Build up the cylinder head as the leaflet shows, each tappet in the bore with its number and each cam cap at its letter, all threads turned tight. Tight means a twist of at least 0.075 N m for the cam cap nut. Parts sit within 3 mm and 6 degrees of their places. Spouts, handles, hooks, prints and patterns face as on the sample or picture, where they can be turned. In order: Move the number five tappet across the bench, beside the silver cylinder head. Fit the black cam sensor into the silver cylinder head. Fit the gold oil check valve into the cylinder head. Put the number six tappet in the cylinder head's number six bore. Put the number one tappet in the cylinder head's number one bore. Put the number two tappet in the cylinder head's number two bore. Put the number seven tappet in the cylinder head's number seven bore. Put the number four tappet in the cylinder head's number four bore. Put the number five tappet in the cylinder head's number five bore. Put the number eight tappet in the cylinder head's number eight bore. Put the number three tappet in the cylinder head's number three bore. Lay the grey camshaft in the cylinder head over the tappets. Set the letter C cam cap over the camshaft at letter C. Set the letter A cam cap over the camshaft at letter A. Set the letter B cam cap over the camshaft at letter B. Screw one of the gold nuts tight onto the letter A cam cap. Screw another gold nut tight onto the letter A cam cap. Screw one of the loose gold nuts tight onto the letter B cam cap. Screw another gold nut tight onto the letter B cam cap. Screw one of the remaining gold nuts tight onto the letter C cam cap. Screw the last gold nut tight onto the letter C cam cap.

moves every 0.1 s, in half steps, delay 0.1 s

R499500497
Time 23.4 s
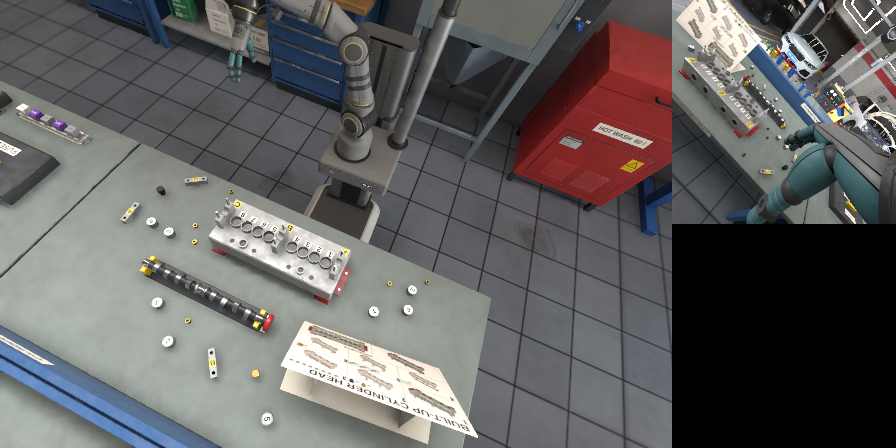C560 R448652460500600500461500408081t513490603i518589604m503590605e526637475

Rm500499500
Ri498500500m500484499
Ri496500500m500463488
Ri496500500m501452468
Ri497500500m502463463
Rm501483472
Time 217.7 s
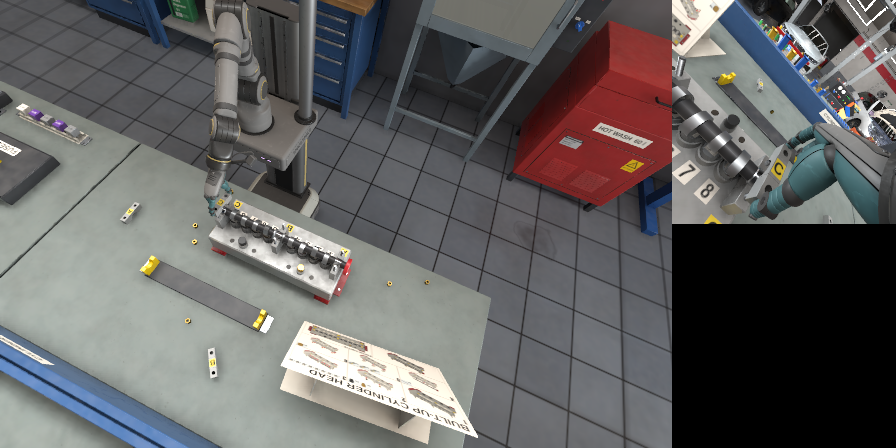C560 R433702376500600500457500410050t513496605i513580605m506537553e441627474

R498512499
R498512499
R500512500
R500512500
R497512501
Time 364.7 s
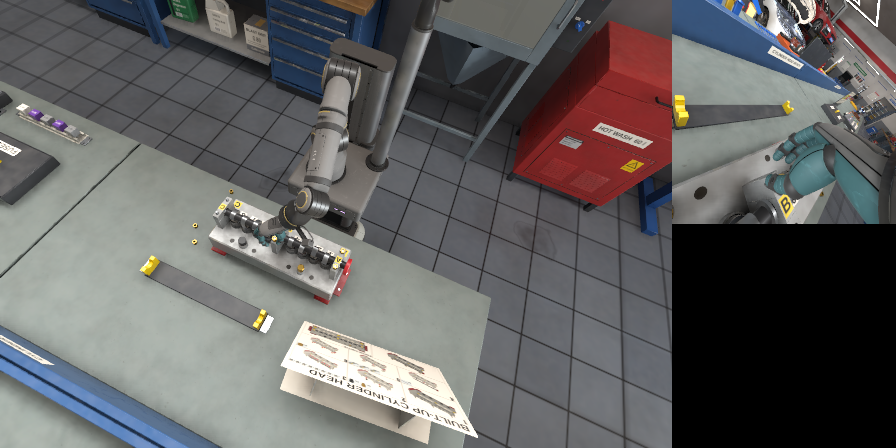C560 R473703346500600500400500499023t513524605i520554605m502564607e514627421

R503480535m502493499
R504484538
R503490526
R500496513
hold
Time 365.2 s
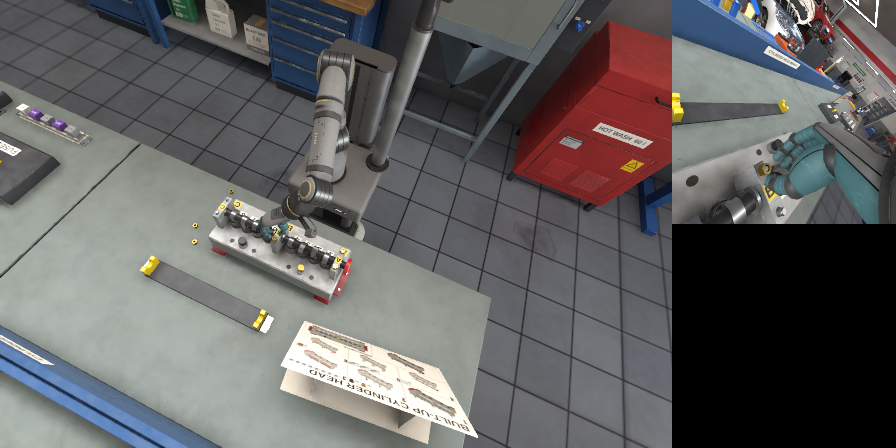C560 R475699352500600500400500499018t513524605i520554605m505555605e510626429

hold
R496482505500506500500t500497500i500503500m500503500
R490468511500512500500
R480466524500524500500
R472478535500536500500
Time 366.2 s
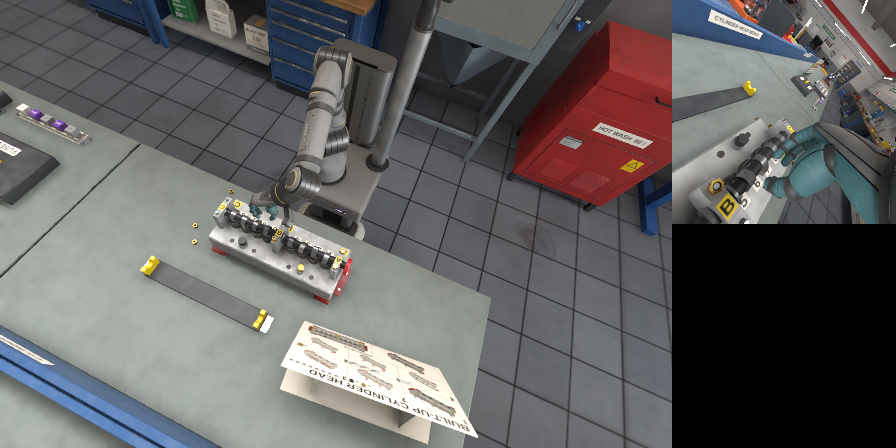C560 R466695364500600499406500535024t513521605i520557605m505558605e509626431

R458512555502548501500
R454516558500548500500
R453518562500550500500
R448526566500548500500
R445534573500548500500
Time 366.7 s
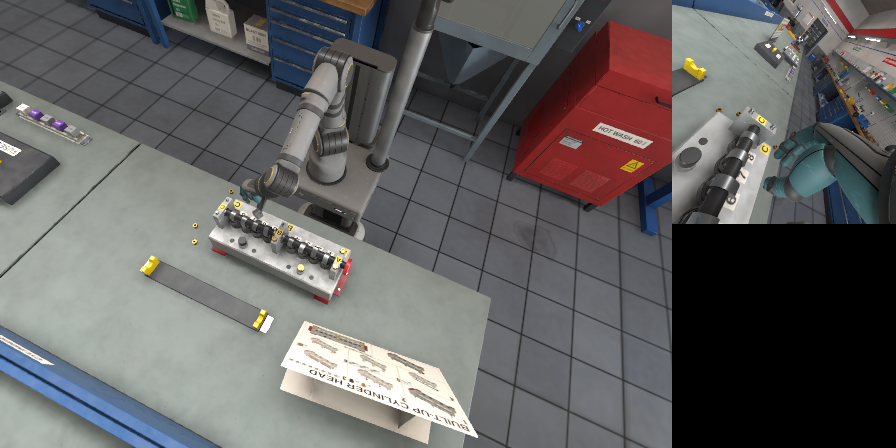C560 R456699377500600500428500569024t513521605i520557605m505558605e509626428

R436546582500546500500
R431556589501544498500
R427564596500538500500e501508452
R427568596500532500500e500512440
R431576593500524500500
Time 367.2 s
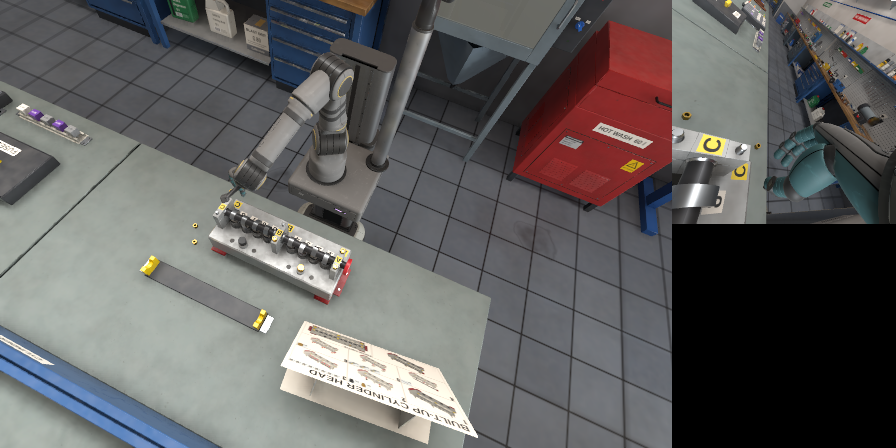C560 R443709395501600500451500587024t513521605i520557605m505558605e508626423

R434586586500516500500
R442598574502510501500
R452602563501506503500
R463590549499504502500
R474572536
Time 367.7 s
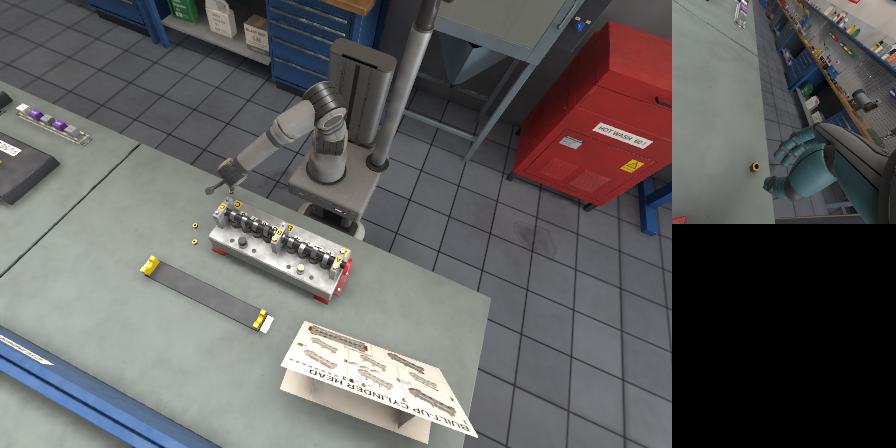C560 R430729412500600500461500592024t513521605i520557605m505558605e504633405

R483542521500502500500
hold
R497504501500500500500
hold
hold
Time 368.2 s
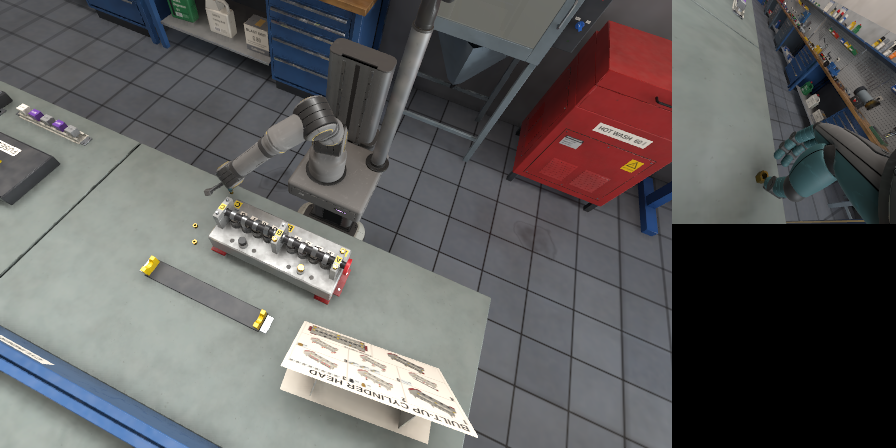C560 R428736415500600500462500593024t513521605i520557605m505558605e499638398

R501512498500510500500
R502528496500520500500
R501540498500520500500
R499540497500514500500
R500528500
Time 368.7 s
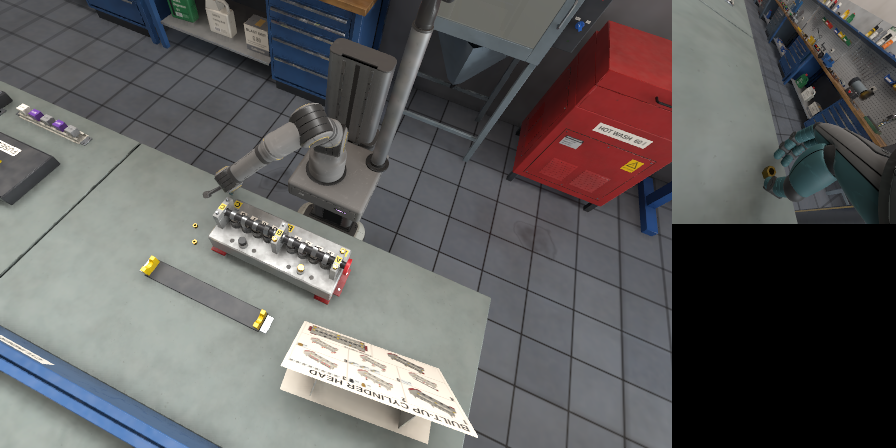C560 R428742415500600500471500596024t513521605i520557605m505558605e496642394

hold
hold
hold
Rt500504500i500497500m500497500
Rt500506500i500495500m500495500
Ri500495500m500495500
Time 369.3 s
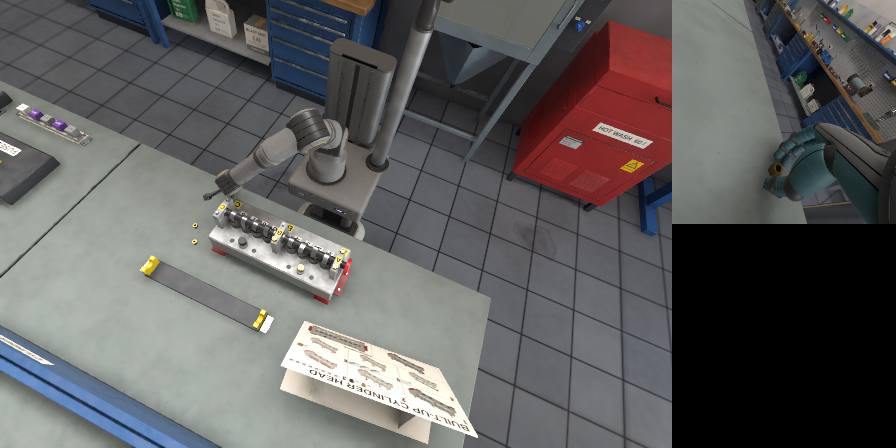C560 R428744415500600500472500596019t513524605i520555605m505556605e495643393

Rt500505500i500494500m500495500
R498500499t500505500i500494500m500495500
Rt500505500i499494500m500495500
Rt500501500m500494500
Rt500504499i499498499m500499499
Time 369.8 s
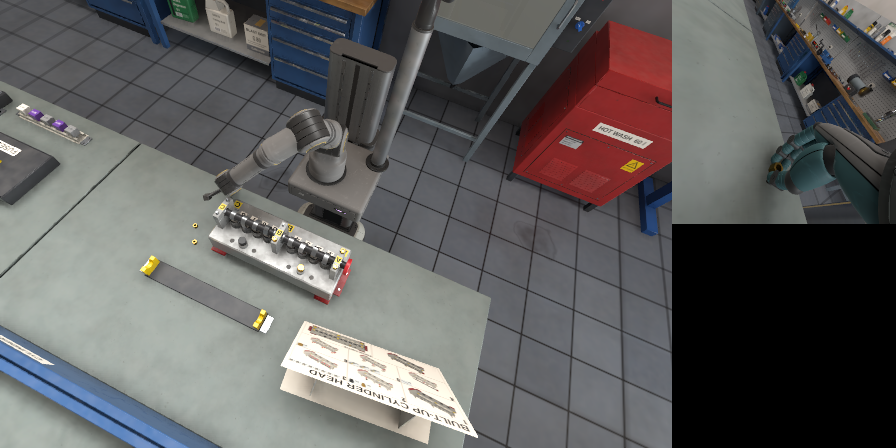C560 R428744415500600500472500596009t513528605i520549606m506550606e495643393

Rt500506498m500499499
hold
hold
Rt500504499m500498499
hold
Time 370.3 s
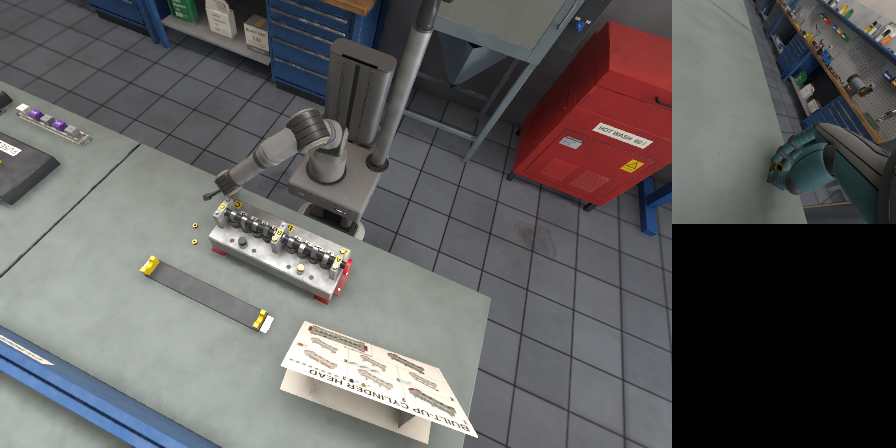C560 R428744415500600500472500596008t513529605i520549605m506550606e495643393

R500496500
R501476498
R503452493500498500500
R511422477500492500500
R519404460500488500500
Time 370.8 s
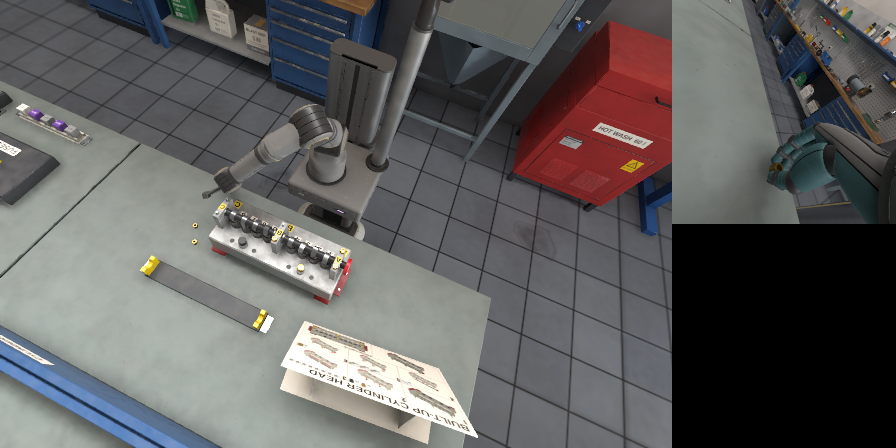C560 R429737414500600500471500596008t513529605i520549605m506550606e498639397

R527392449500484500500
R530388441500482500500
R534388439500480500500
R537392433501478498500
R543398430501476498500
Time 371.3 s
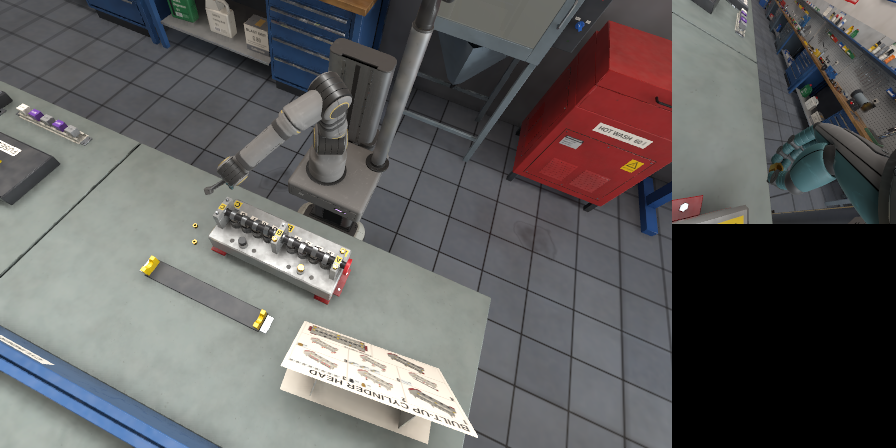C560 R435713401500600499458500591008t513529605i520549605m506550606e508629414

R550406424503472499500
R560424416502468501500
R573444409500466500500
R585464408500464500500
R593478409500462500500
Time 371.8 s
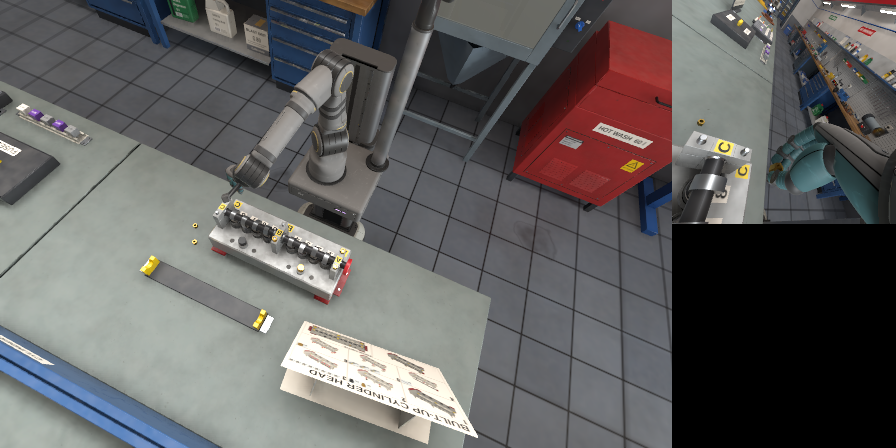C560 R447698385500600500440500580008t513529605i520549605m506550606e508626425

R599486414500460500500
R603492419501460498500
R605500429499462497500
R602510436499466497500
R583520451498472499500
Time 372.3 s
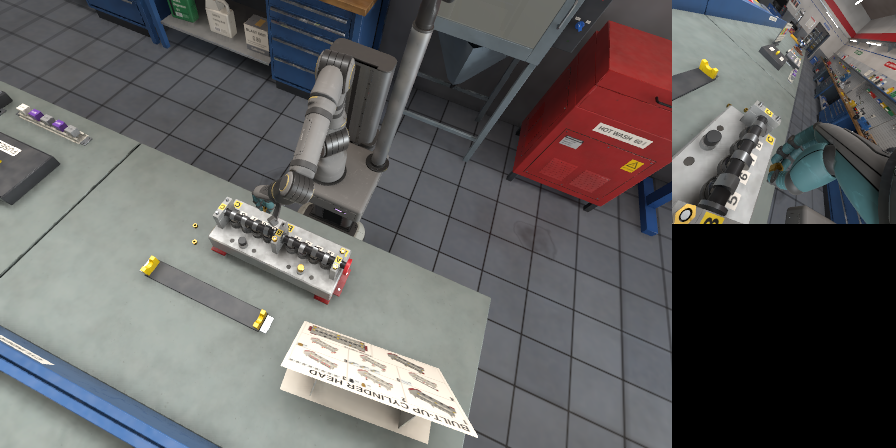C560 R471697367500600500418500557008t513529605i520549605m506550606e511626427

R559524464500480500500
R532518480
R513508491
hold
hold
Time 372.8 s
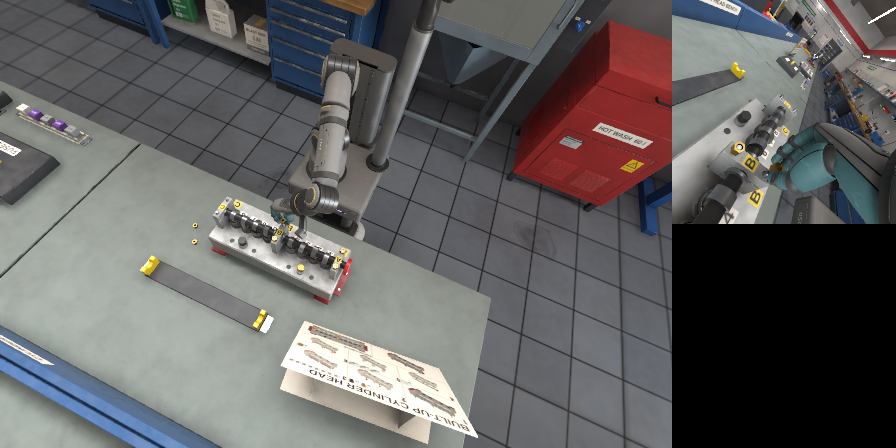C560 R480700362499600500413499550008t513529605i520549605m506550606e513626424

hold
R498502499
R498506499
R499510497
R499512497
R500514500
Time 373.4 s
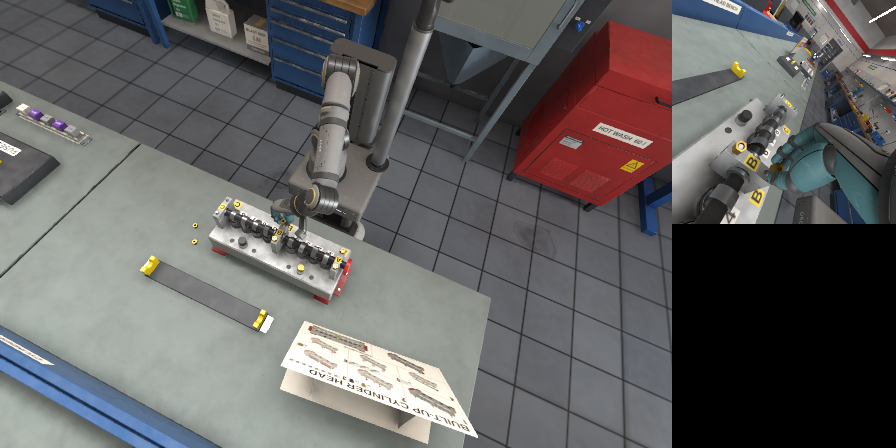C560 R480701362500600500413500550008t513529605i520549605m506550606e514626423

R499514502
R499512502
R498506499
hold
hold
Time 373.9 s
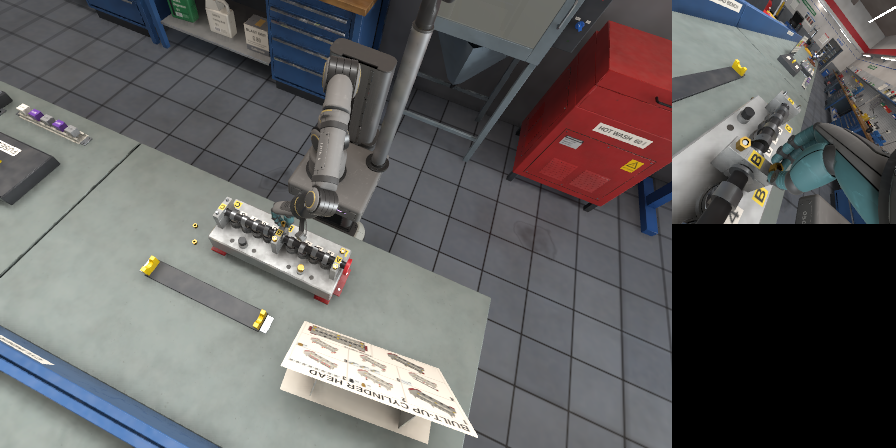C560 R480703362500600500414500550009t513528605i520549606m506551606e514626423

hold
Rt501502499i500499500m500498499
Rt500499500i500499500m500499500
Ri500501500m500501500
R501500503500498500500t500498500i500502500m500502500
R509500522500490500500t500498500i500503500m500503500
R513500542500480500500t500497500i500503500m500503500
R493500532500478500500t500496500i500504500m500503500
R465500503500480500500t500497500i499503499
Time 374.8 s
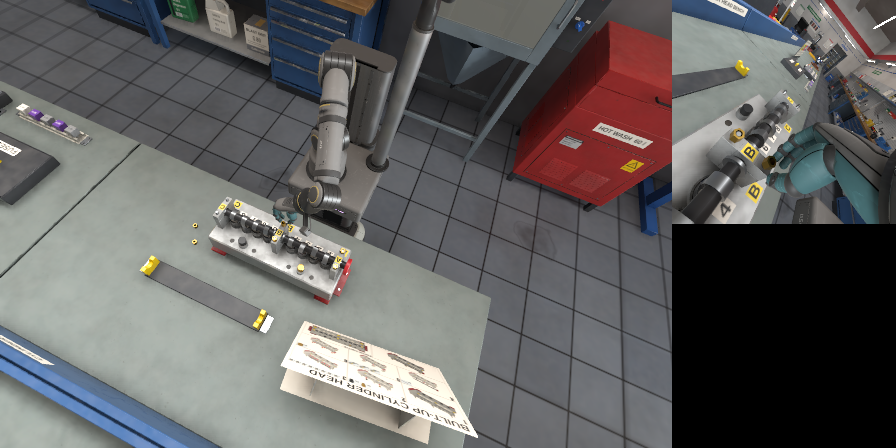C560 R481703366500600500410500544015t513526605i520553606m506554606e511626427

R458502462i500502500
R470502437
R502500436500498500500t503502500
R525500457t508506500
R544500501
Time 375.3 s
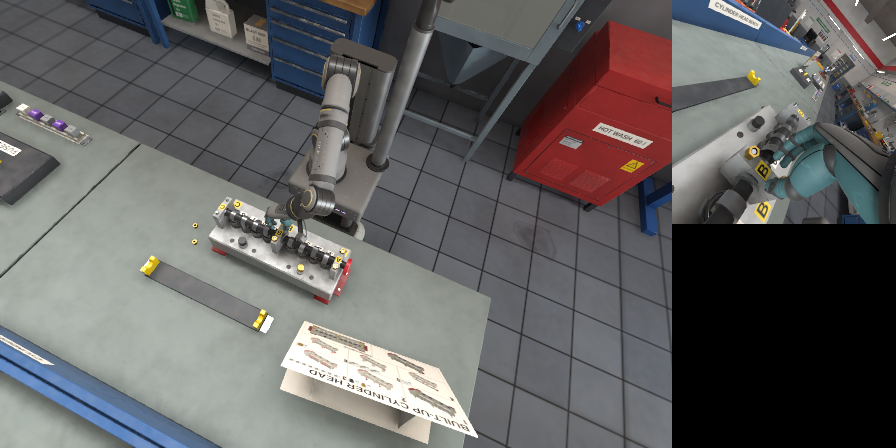C560 R477704358500600500407500538021t511522605i520555606m506555606e514626423

R545500540t501501500
R524500560
R500502564m498492498
R472500540i498495499m498493498
R453500502m499498499
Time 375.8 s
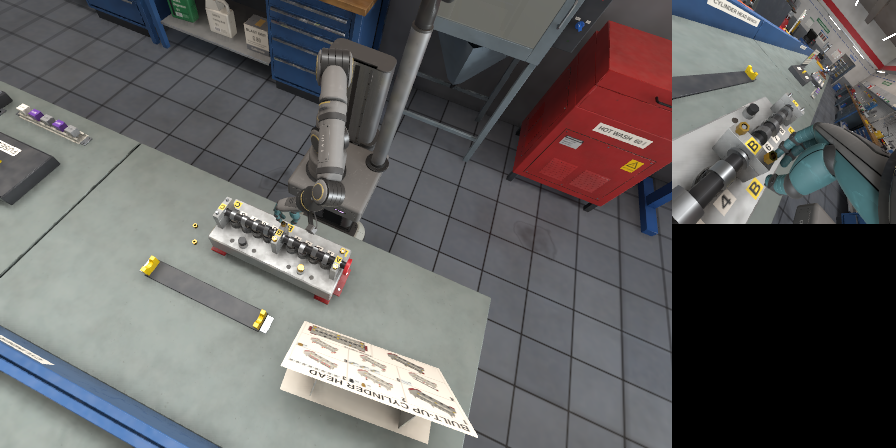C560 R481704367500600500407500537019t513524605i520556606m505555606e509625431

R455500460
R472500438
R503500439
R525500457t509506500
R542500500t503504499
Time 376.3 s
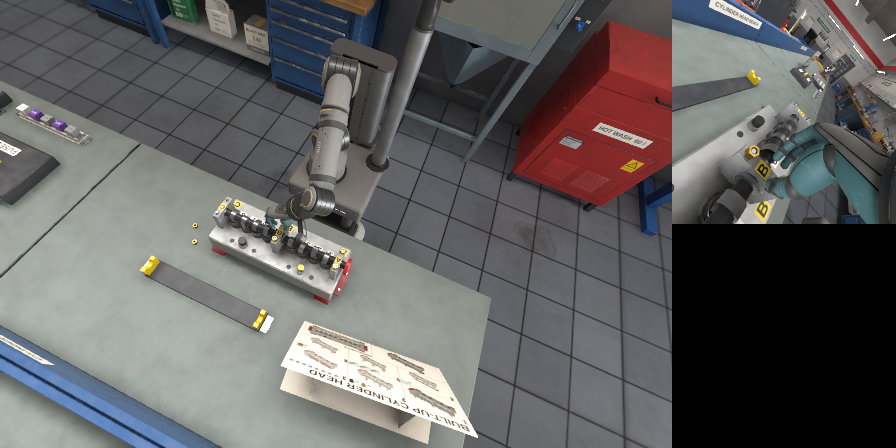C560 R477704358500600501407500538020t512522605i520554605m505554605e514626423

R546500538t501501499
R523500562t499500500
R502502565
R474500541m500493498
R454500502m500498500
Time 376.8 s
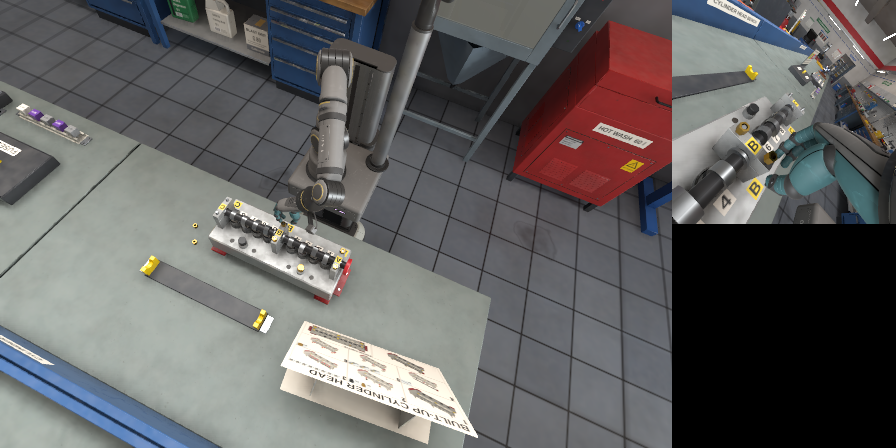C560 R482704367500600500407500537019t513524605i520555606m505555605e509625431

R452500461
R470500437
R501500438m500501500
R526500455t510505500
R544502501
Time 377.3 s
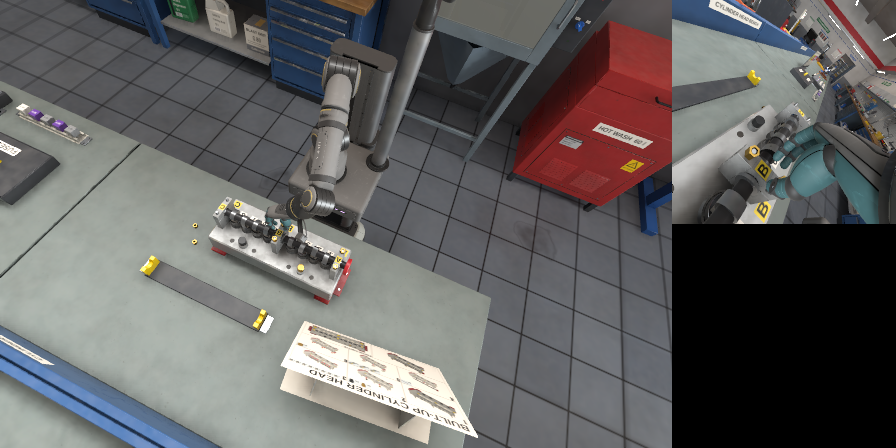C560 R478704357500600501407500538019t512523605i520554605m505555605e515627421

R545500540t501501500
R523500562
R502500565t499500500m499492498
R474500541m499493498
R454498502m500498500
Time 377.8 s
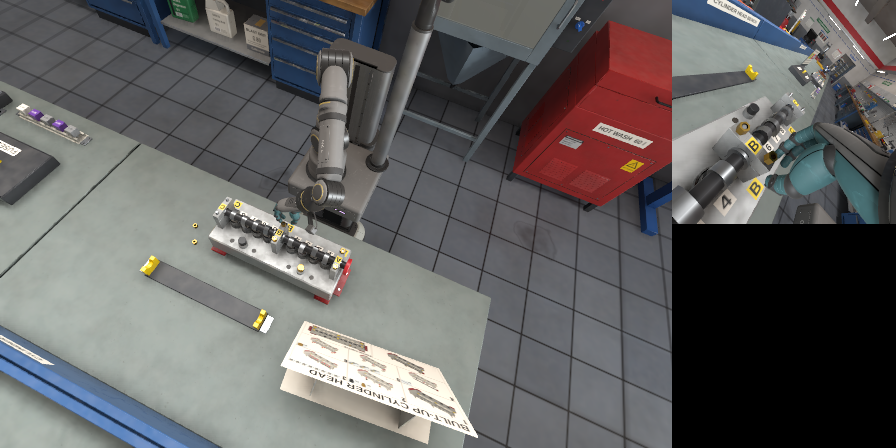C560 R482704367500600500407500537018t513524605i520555606m505554605e509625431

R452500461
R470500437m500501500
R503500439
R526502455t510505500
R542502500
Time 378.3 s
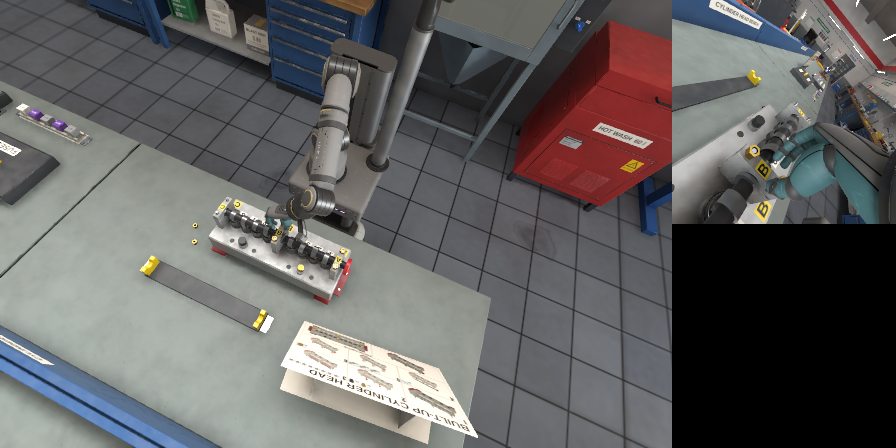C560 R478704357500600501407500538019t512523605i520554605m505555605e514627421

R545500540t501501500
R523498562
R501500567t499500500m499492499e454494562
R474500541m499493499e467498535
R454500502i499496499m500498500
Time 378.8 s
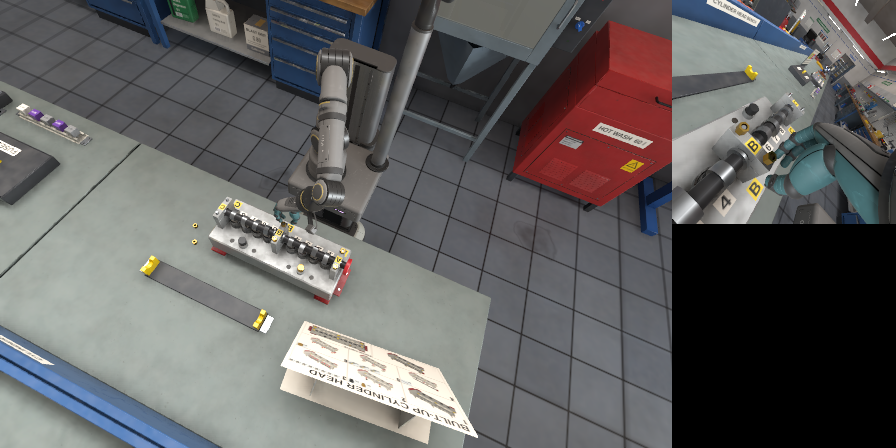C560 R481704367500600500407500537018t513524605i520555606m505554606e508625431

R453502460
R470500437m500501500
R503500439i500501500
R526500455t510505500
R543502498
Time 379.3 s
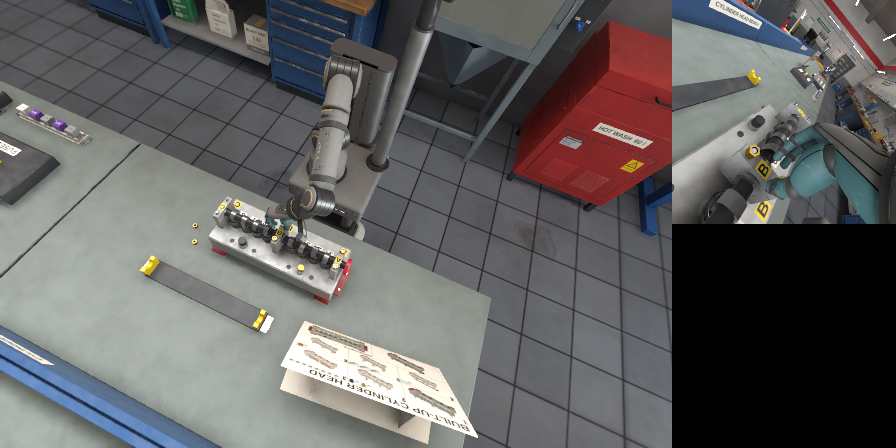C560 R478704357500600501407500538019t512523605i520555605m505555606e515627421

R546500538t501501500
R523500562
R501500567t499500500m499493498
R474500541i499495499m499492498
R453500502i499495499m500498499
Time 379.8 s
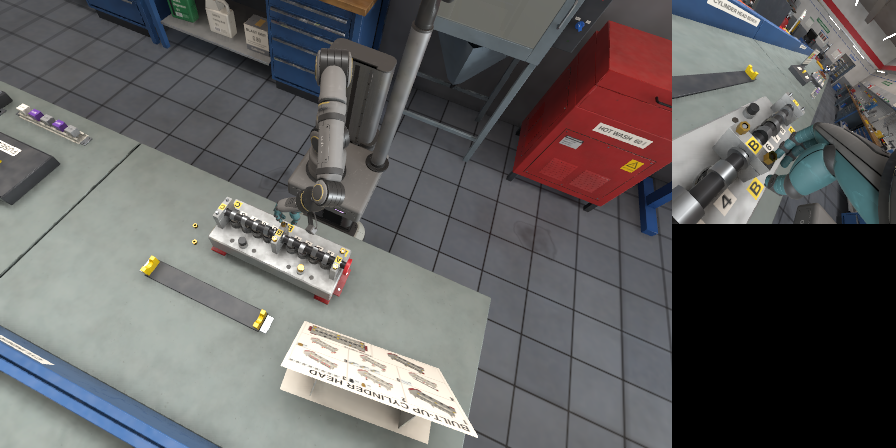C560 R482704366500600500407500537020t513524605i520557606m505555606e509625429

R454502462i500499500
R470500437m500501500
R503500439
R526500455t509505500
R544500501
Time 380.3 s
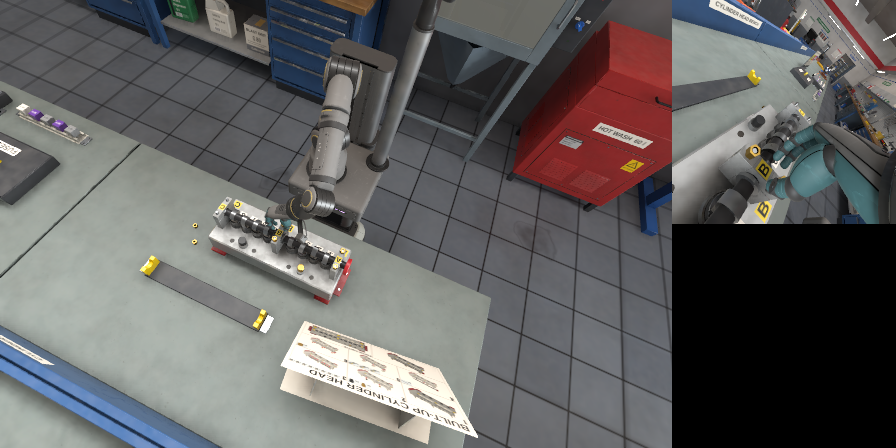C560 R478704357500600501407500538019t512523605i520555605m505554605e516627421

R545498540t501501500
R521500561
R505502567m499492498
R496502549i498495499m499493498
R495500524i499495499m500498500
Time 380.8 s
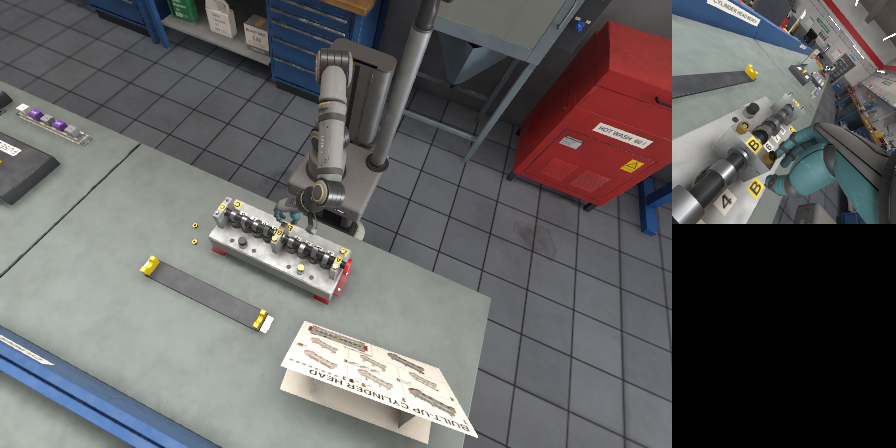C560 R483704366500600500407500537020t513524605i520557606m505555605e510625429

R495500506i500499500
Rm500501500
hold
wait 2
R476500491
R458500477
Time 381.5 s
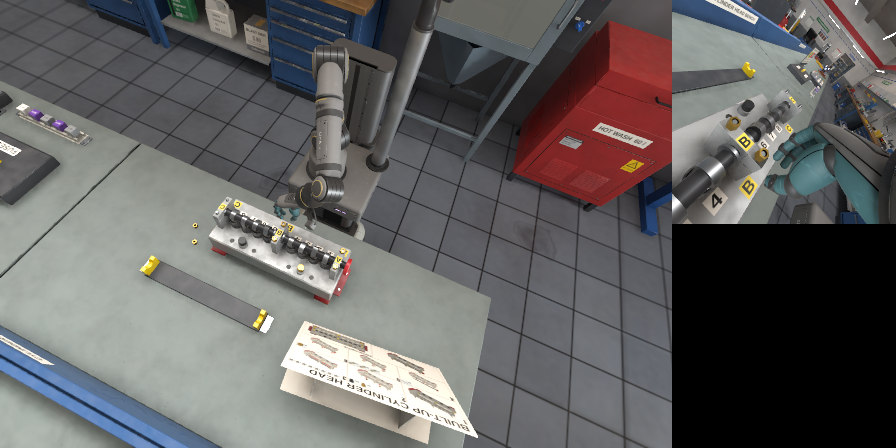C560 R482704368500600500407500537019t513524605i520555606m505555605e507625432

R454500453
R470500437
R503498439
R526500455t509506500
R545500499
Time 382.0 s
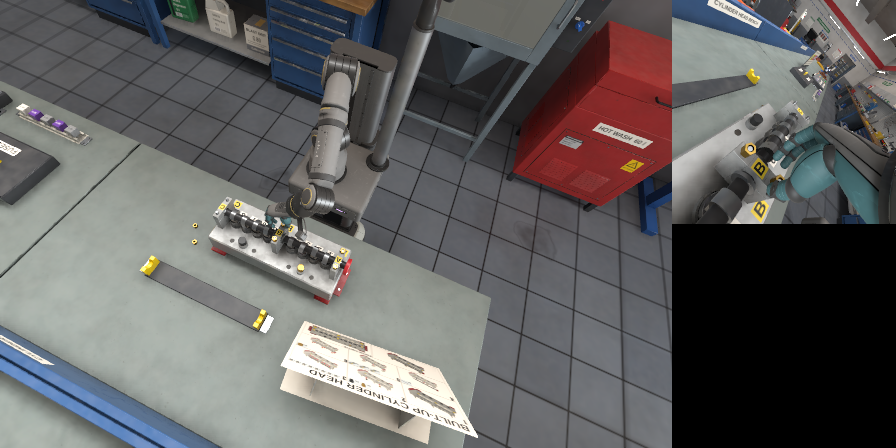C560 R477704358500600501407500537020t511522605i520555606m505555605e515627421

R546500538t501501500
R524500560
R501500567
R474500541m499493498
R454500504i498495499m500498500
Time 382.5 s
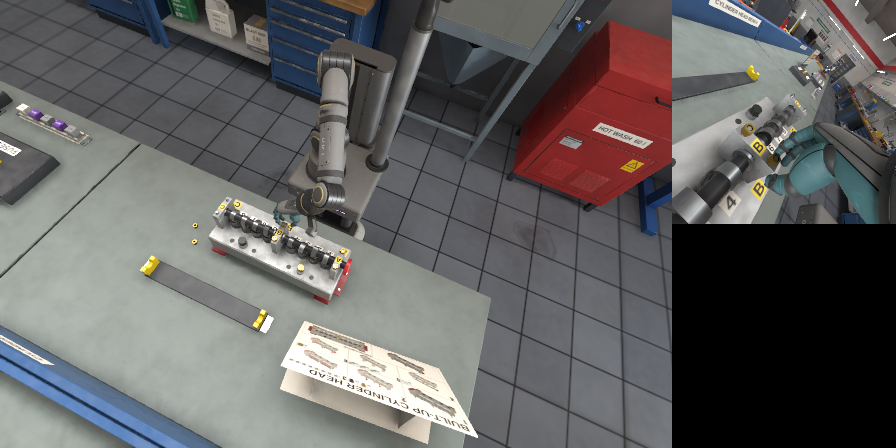C560 R482704365500600500407500537021t513524605i521559606m505556605e510625429

R452502461i499498499
R470500437
R503500439
R526500455t509506499i501501500
R542500500t504504499
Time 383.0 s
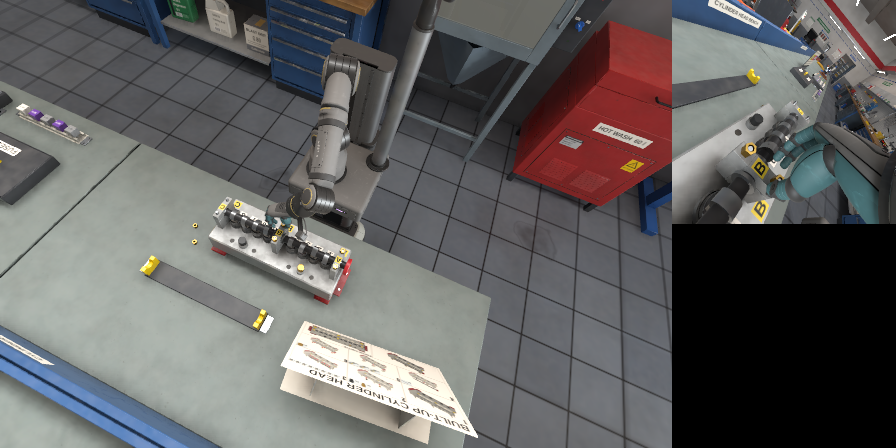C560 R477704358500600501407500537020t511522605i520554605m505554605e515627421

R546498538t501501500
R524500560
R501502567e441496563
R474502541i498496500m499493498
R454500504m500498500
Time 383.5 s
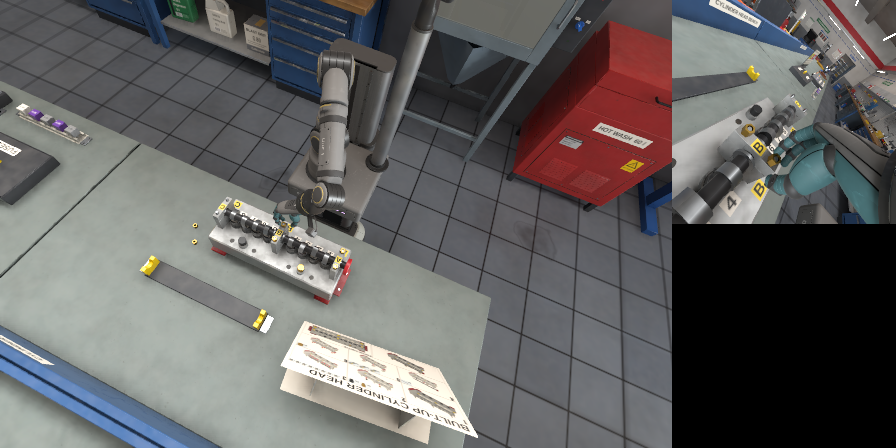C560 R482704365499600500407500537021t513524605i522558606m505556606e510625429

R453500460m500500499
R470500437m500501500
R499500433
R518502440t510506500
R531502464
